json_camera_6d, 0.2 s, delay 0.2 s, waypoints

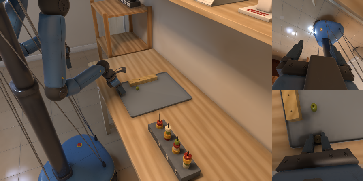R -89 -1 1312, 44 60 67, 39 54 -74, 26. L -478 -184 1419, 4 80 60, 60 46 -65, 94. Base. Camera 816, -4 -80 -60
{"right": {"position": [-0.089, -0.001, 1.312], "rotation": [0.808, -0.589, -0.004, 0.391, 0.543, -0.743], "gripper": 0.026}, "left": {"position": [-0.478, -0.184, 1.419], "rotation": [0.797, -0.387, 0.463, 0.602, 0.460, -0.653], "gripper": 0.094}, "base": [0.000, 0.000, 0.000]}

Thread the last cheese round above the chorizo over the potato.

{"right": {"position": [-0.075, -0.033, 1.243], "rotation": [0.854, -0.506, -0.117, 0.236, 0.579, -0.780], "gripper": 0.024}, "left": {"position": [-0.478, -0.185, 1.419], "rotation": [0.797, -0.387, 0.463, 0.602, 0.459, -0.653], "gripper": 0.094}, "base": [0.000, 0.000, 0.000]}
